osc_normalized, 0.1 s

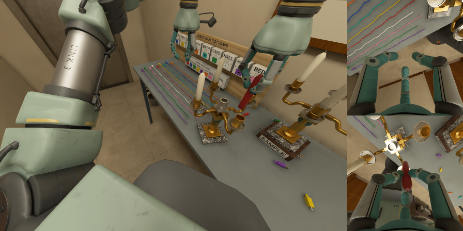R 444 -40 319, 0 0 -100, -33 -94 0, 14, tips 0 -12 146, 15 8 146, -13 8 146. L 585 224 311, -2 3 -100, -56 -83 -1, 36, tips 0 26 147, 22 -13 146, -22 -13 147. Base. Camera 98 36 498, 61 30 -73, 44 -90 0

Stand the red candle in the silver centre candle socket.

[0.012, 0.053, -0.006, -0.002, -0.003, 0.004, 1.00, 0.000, 0.000, 0.000, 0.000, 0.000, 0.000, 0.000, 0.000, 0.000, 0.000, 0.000, 0.000, 0.000, 0.000, 0.000, 0.50, 0.000, 0.000, 0.000, 0.000, 0.000, 0.000, 0.000, 0.000, 0.000, 0.000, 0.000, 0.000]
